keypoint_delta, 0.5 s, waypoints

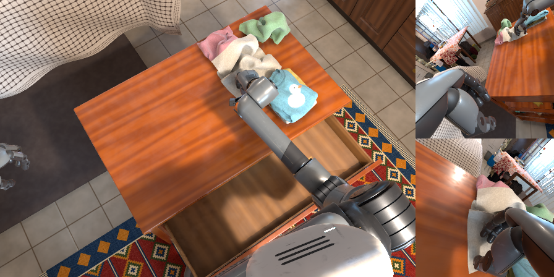R 113 1057 581, 0 100 2, -20 -2 98, 35, tips 17 23 123, 26 75 124, 6 74 124, -15 74 121. L -457 767 210, -1 100 1, -37 1 -93, 29, tips 16 -24 123, 26 -69 124, 6 -70 125, -15 -70 121. Base. Camera 1834, -1 93 36, 100 1 0

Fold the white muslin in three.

R502507498493499534507501465t503530491i499483497m500492498r500496500 L500500501499500496502500504t500500500i500501500m500500500r500501500
